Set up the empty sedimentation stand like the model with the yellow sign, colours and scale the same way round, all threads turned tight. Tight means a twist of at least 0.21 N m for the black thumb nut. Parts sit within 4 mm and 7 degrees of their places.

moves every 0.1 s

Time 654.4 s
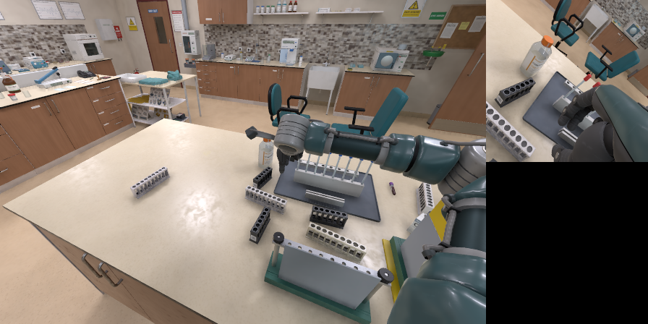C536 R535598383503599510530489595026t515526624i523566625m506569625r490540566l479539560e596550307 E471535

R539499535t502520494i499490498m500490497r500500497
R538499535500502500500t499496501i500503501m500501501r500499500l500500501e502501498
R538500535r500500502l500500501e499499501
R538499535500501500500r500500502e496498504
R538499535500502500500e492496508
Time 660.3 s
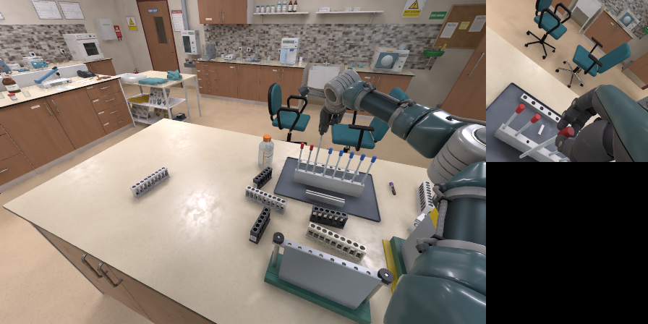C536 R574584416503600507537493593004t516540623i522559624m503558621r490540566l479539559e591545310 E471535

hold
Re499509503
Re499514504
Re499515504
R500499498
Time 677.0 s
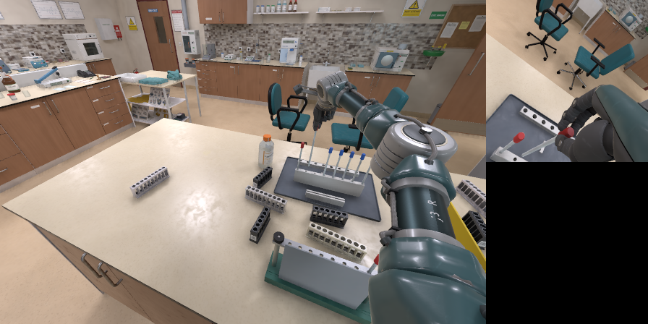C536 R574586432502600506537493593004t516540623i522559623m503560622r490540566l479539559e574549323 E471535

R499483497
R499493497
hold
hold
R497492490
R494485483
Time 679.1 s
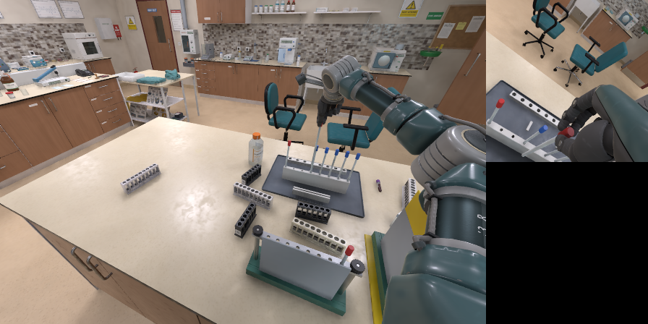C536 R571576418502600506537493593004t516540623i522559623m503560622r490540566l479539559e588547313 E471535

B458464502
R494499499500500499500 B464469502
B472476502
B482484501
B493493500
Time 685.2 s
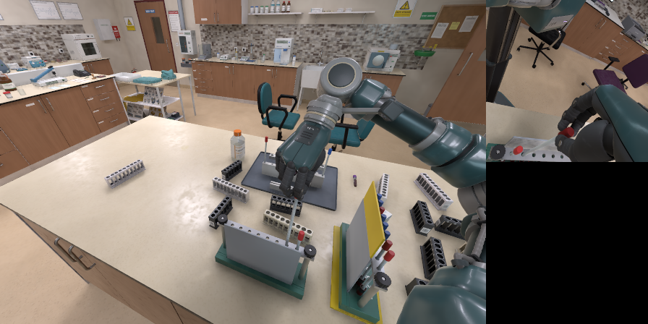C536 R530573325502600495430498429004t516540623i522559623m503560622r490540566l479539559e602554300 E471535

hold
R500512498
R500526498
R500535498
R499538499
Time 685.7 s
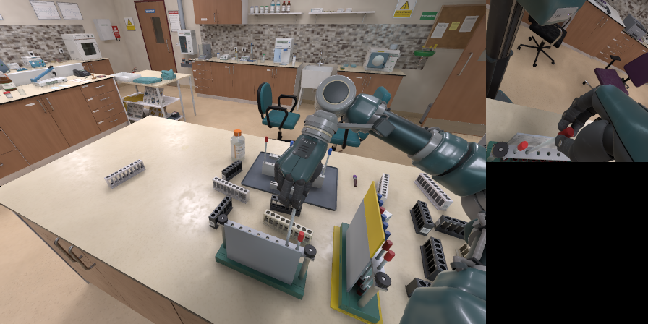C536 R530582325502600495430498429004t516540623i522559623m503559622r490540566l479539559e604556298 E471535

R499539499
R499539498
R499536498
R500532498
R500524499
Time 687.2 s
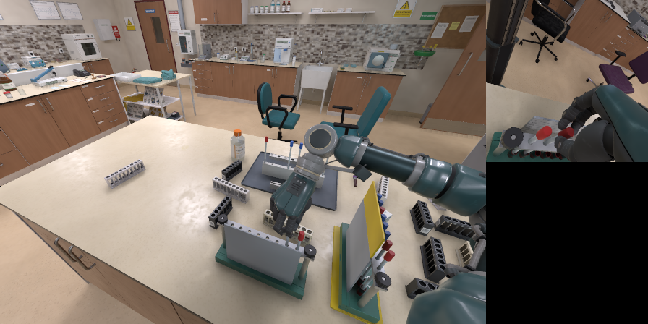C536 R530605325502600495430498429008t516538624i522561623m503562622r490540566l479539559e605559295 E471535

R502483502500506500500t500496500i500505500m500504500
R505480507500513500500t500495500m500504501
R512484518500520500500t499491500i501503501m501504502
R519491528500526501500t499492501i501502502m502503503
R523496533501529501500m502501502
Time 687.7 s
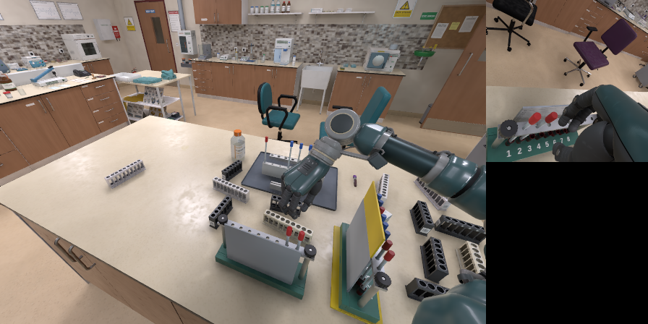C536 R536598335499600495410497456023t515529624i523566625m505567624r490540566l479539559e608560291 E471535

R523498535501529500500i501501501m502500501
R522499535501529500500e504505491
R522499536501529500500t500499500e503506491
R523499535501529501500e502504493
R523499535501529501500e502502495
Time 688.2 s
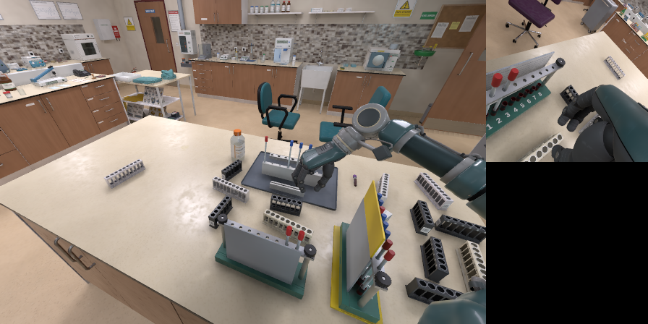C536 R548597355496600497400496509025t515526625i524567625m506567625r490540566l479539559e611562286 E471535

R523500535501529500500e501502497
R523501536501529499500
R523500536502529500500
R522499536502528500500
R522499535501528499500
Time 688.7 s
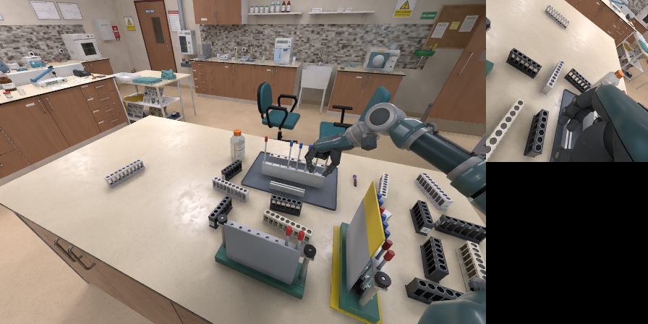C536 R561597375495600500419496558026t515526625i524567625m506567625r490540566l479539559e610562286 E471535

R522500536501529499500
R522500536502529499500
R522500536502529499500
R522500535502529499500
R521500535501529499500
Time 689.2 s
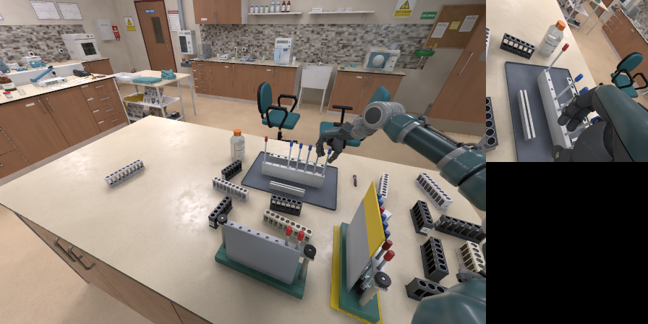C536 R574598395497600504460495591026t515526625i524567625m506567625r490540566l479539559e607560291 E471535

R521500536501529499500
R521500537501529499500
R521501536501529499500e480492526
R521502535501529499500e476490529
R519503533502528499500e473489531
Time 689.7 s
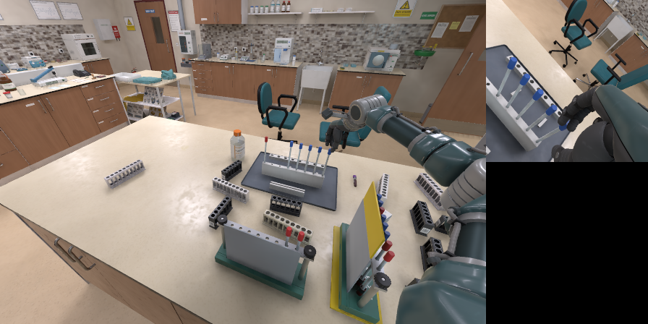C536 R586599415499600505512495599026t515526625i524567625m506567625r490540566l479539559e598556304 E471535

R517504530502525498500e471493529
R513506523501519498500
R509509515500513499500
R504506507500507499500
R500501500
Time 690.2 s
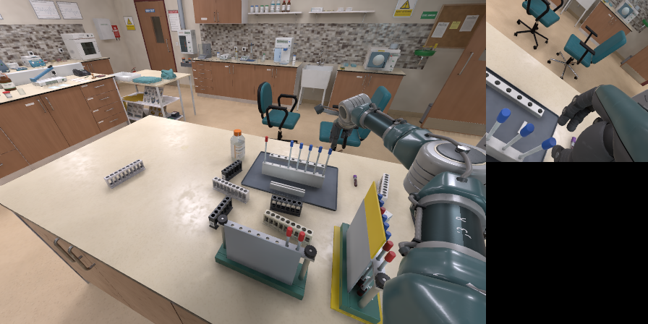C536 R592602425502600506537494593026t515526625i524567625m506567625r490540566l479539559e587554314 E471535

hold
hold
hold
hold
R496511496
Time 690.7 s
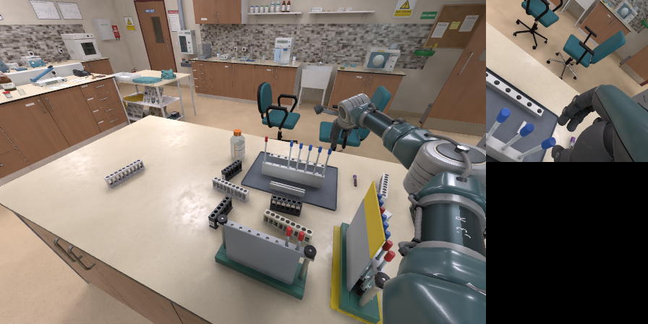C536 R592602425503600506537493593026t515526625i524567625m506567625r490540566l479539559e587554315 E471535

R494521495501501500500
R496522495
R499517497500500500500
R499509497
R498502497
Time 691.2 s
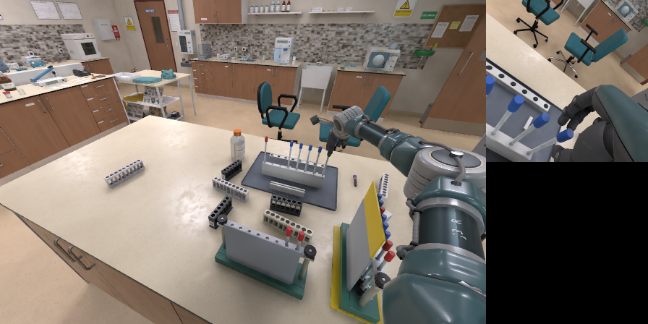C536 R591611424503600506537493593026t515526625i524567625m506567625r490540566l479539559e588557314 E471535

R499499497
hold
Rt500506500i498498500m499497500
Rt500509499i498494499m499494498
Rt501509499
Rt501510498i500494498m499494497
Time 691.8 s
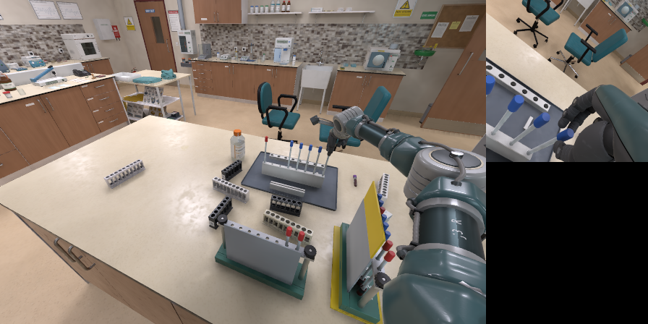C536 R591611424503600506537493593014t515534624i522562625m505562623r490540566l479539559e588557314 E471535

Rt502509498i500494498m499495497
Rt501508498i500494498m499495497
Rt501509498i499494498m500495497
Rt500509498m500495497
Rt499510497
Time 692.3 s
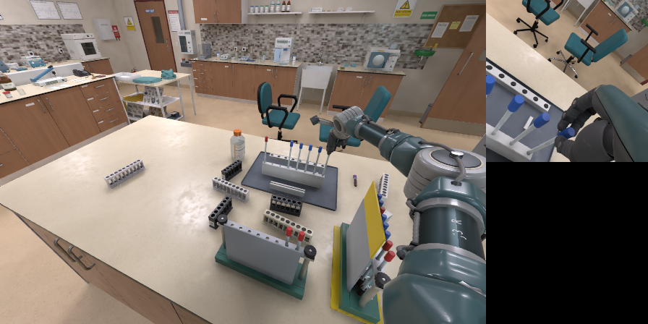C536 R591611424503600506537493593005t517539624i522558623m504559621r490540566l479539559e588557314 E471535

Rt499511496
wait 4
R499498497
hold
hold
hold
R499487497
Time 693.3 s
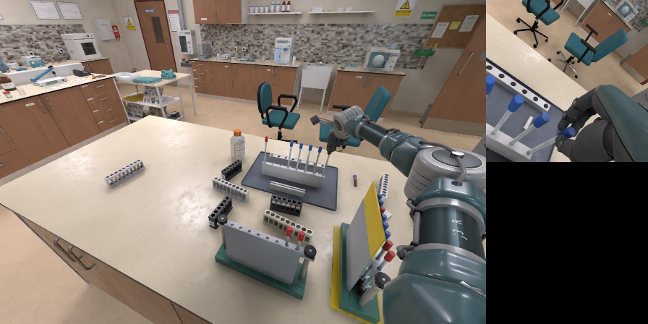C536 R591611424503600506537493593004t516540623i522559623m503559621r490540566l479539559e588557314 E471535

R499475497
R499469497
R499468497
R498464497
R496463495
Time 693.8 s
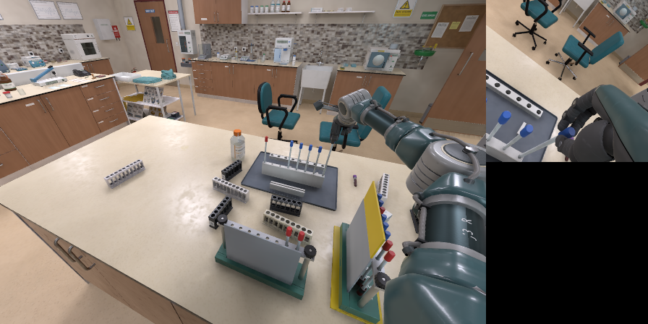C536 R591596424503600506538493592004t516540623i522559623m503559621r490540566l479539559e588553314 E471535

R488467483
R480474471e518495482
R479482468
R483489474
R489495486
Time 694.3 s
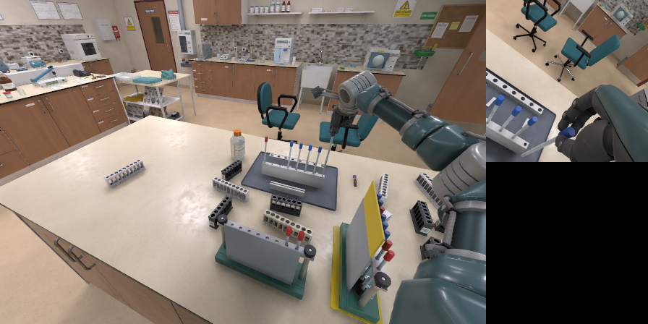C536 R583584413503600507538492592004t516540623i522559623m503559621r490540566l479539559e595552307 E471535

R495499495
hold
hold
R493496487500491500500
R486494477500481500500
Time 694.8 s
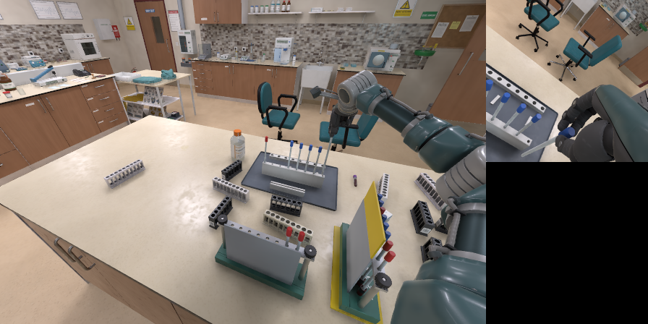C536 R581583410502600506533493594004t516540623i522559623m503559621r490540566l479539559e597552305 E471535

R482492469500475500500
R479492467500471501500
R477492466499469501500
R476492465499469501500
R476492465499469500500
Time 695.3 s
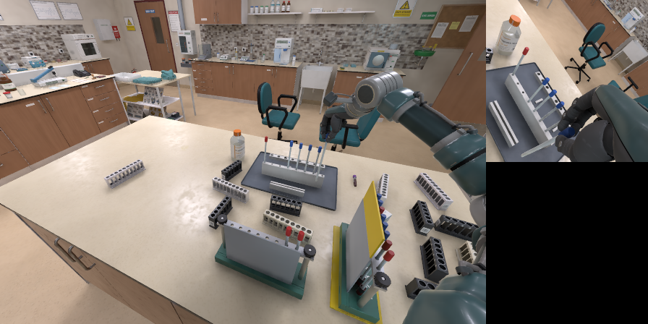C536 R569580394499600506482494598004t516540623i522559623m503559621r490540566l479539559e606558295 E471535

R477492465499468500500
R477492465499468501500
R476492465499468501500
R476492465499468501500
R476492465499469501500
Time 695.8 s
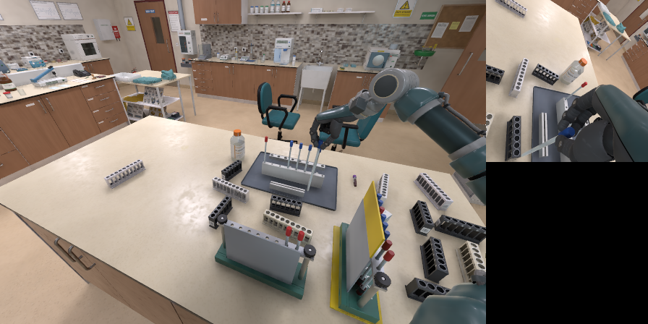C536 R557576377496600503431495572004t516540623i522559623m503559621r490540566l479539559e608560290 E471535

R476493464499469500500
R476493464499468500500
R476492465499468500500
R476492465499468500500
R476492465499469500500
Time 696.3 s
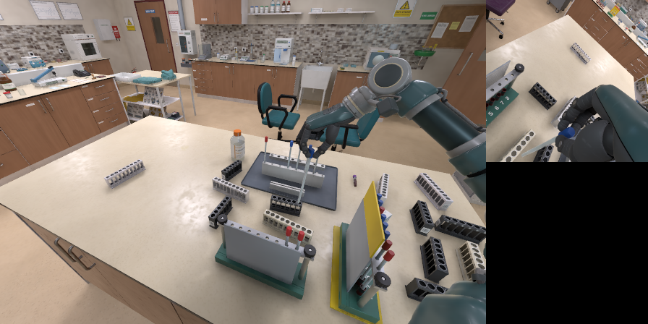C536 R545573359496600500403496523004t516540623i522559623m503559621r490540566l479539559e608559291 E471535

R476492465499469500500
R476493465499468500500
R476493465499468499500
R475493465499469499500
R475494466499469499500
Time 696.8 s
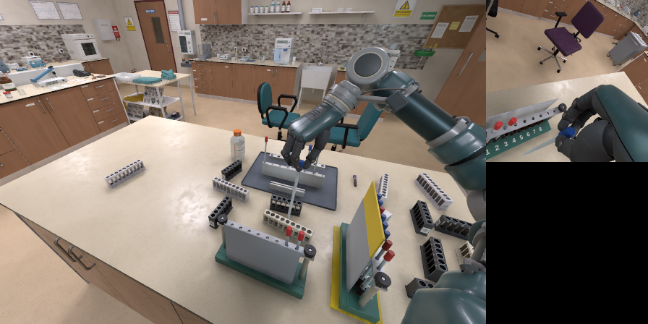C536 R533569341498600497406497467004t516540623i522559623m503559621r490540566l479539559e603555298 E471535

R477497467498471499500e489488512
R480499470499474500500e490487511
R485501477499480500500
R489505483499486500500
R494504490500492500500
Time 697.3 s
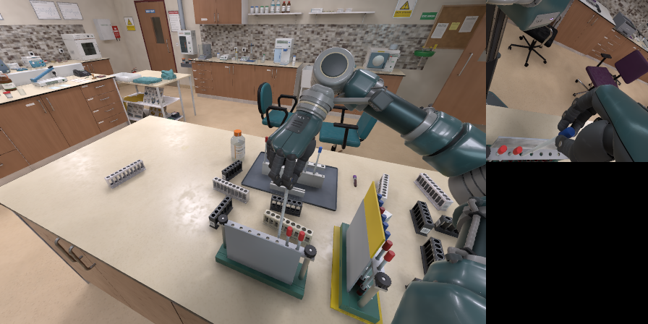C536 R524569328500600495427497431004t516540623i522559623m503559621r490540566l479539559e599551304 E471535

hold
hold
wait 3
R499500499
hold
hold
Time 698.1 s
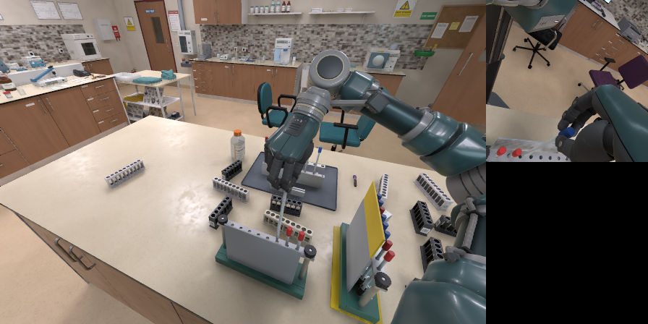C536 R524570327500600495429497429004t516540623i522559623m503559621r490540566l479539559e598551304 E471535

R499500498
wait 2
R499501499
R499503499501500499500
R499504499
R499505498
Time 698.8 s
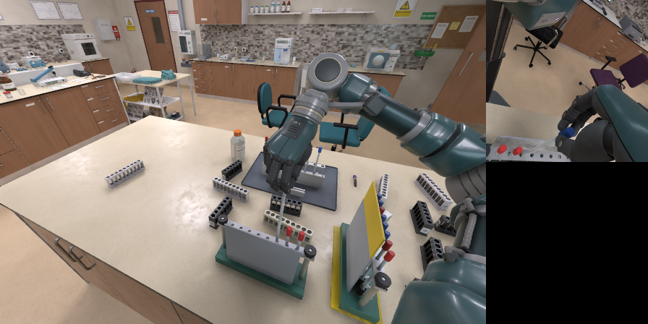C536 R524572327501600496429498429004t516540623i522559623m503559621r490540566l479539559e598551304 E471535

R499505498
R500505498
hold
hold
hold
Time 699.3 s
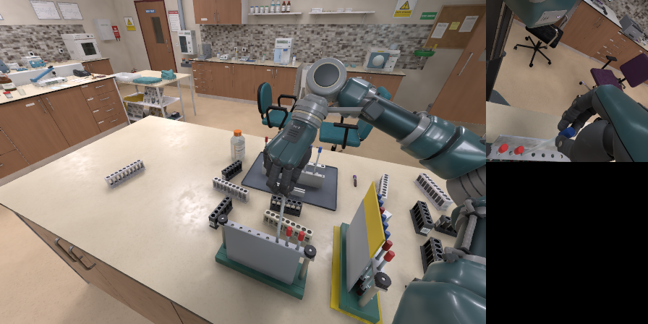C536 R524573327501600496429498429004t516540623i522558623m503559621r490540566l479539559e599552304 E471535

R499513498
R499526498
R499535498
R499538498
R499540498
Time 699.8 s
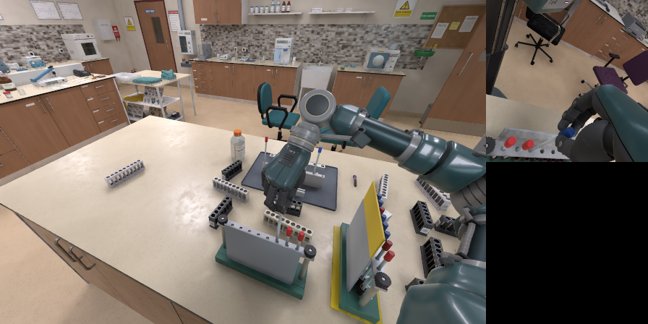C536 R523589327501600496429498429004t516540623i522559623m503559621r490540566l479539559e601555302 E471535

R499539498
R499536499
R500532499
R500523498
R499515498
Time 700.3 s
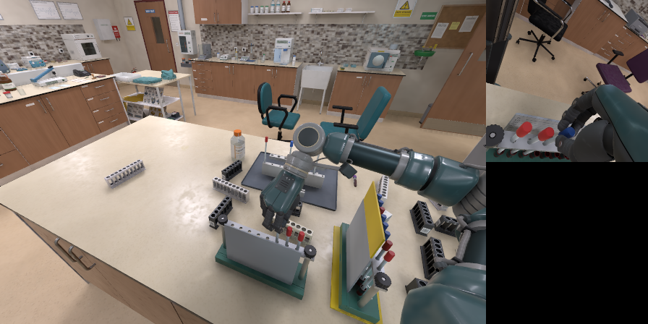C536 R524606327501600496429498429004t516540623i522559623m503559621r490540566l479539559e602558300 E471535

R499508498
hold
hold
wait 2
R499498498t500508497i500496499m500496498
Rt500503499i500499499m500499499
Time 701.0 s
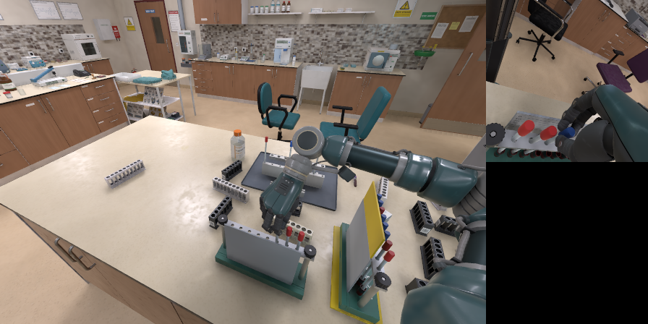C536 R523607327501600496429498429004t516540623i522559624m503559621r490540566l479539559e602558300 E471535

R499497498t500499500i500501500m500501500
R500496499t500499500
R500493499t500498500i500502500m500502500
R500489499500501500500t500498500i500503500m500502500
R501483501500506500500t500496500i500504500m500504500
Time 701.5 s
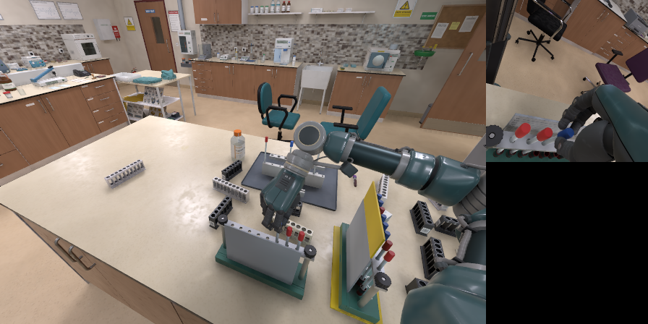C536 R524604328501600496428498430010t516537624i522562623m503562621r490540566l479539559e602558300 E471535

R505480506500513500500t500495500m500504501
R512484518500521500500t500492500i501503501m501504502
R518492529500526500500t499493501m502503503
R521497534500528501500t499494501i501502502
R521499535501529501500i501502501m502500502
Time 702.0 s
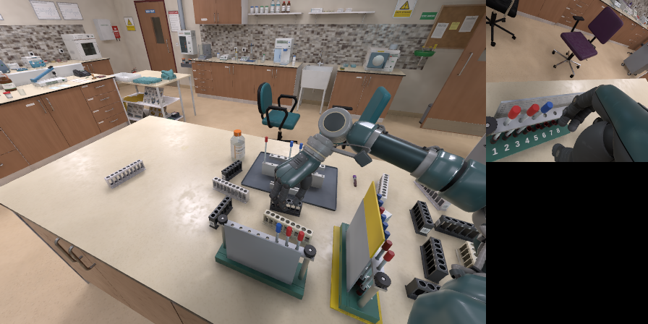C536 R532598341498600496406497466024t515528624i523566625m505567624r490540566l479539559e606559294 E471535

R522499535501529500500m501500501
R522499535501529500500
R521499536501529500500
R522500536501529500500e503504495
R522500536501529500500e502504496
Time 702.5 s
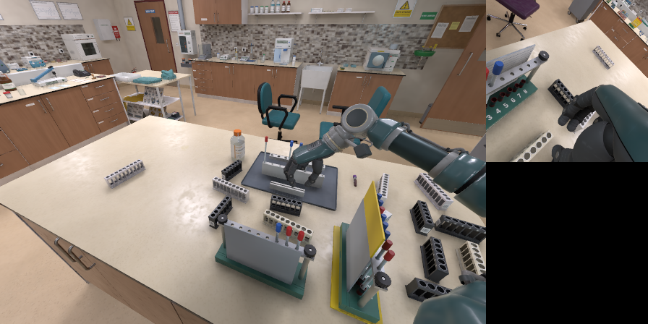C536 R544598362496600498402497520025t515527625i523567625m506567625r490540566l479539559e608560290 E471535

R522500536501529500500e501502498
R521499536502529500500e500500500
R521500535502528500500
R521500535501528500500
R521500536501529500500
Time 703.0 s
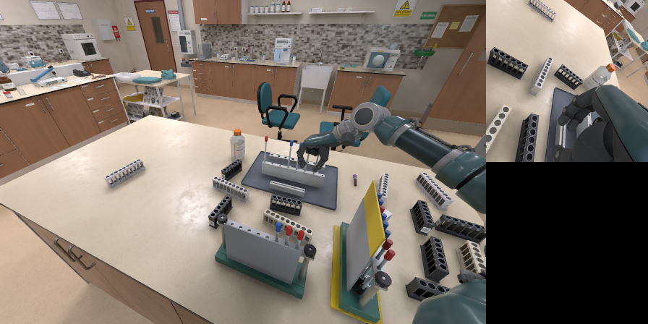C536 R555598382495600501426496567025t515527625i523567625m506567625r490540566l479539559e608560291 E471535

R521500536501529499500
R520500536501529499500
R520500536502529499500e491494514
R520500536502529499500
R520500536501529499500
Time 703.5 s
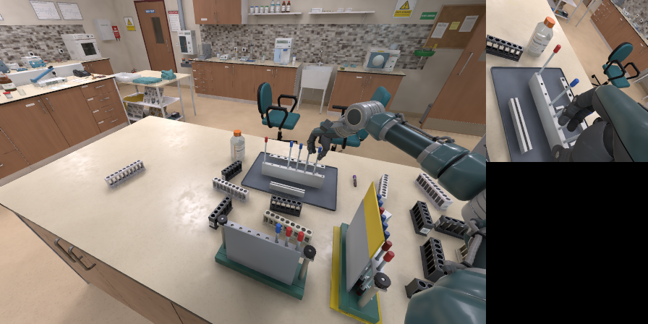C536 R567599402497600504470495595025t515527625i523567625m506567625r490540566l479539559e604559297 E471535

R520501536501529499500
R520501536501529499500
R519502535501529499500e473487527
R518504533501528499500e470485529
R517502531502525498500e467489529
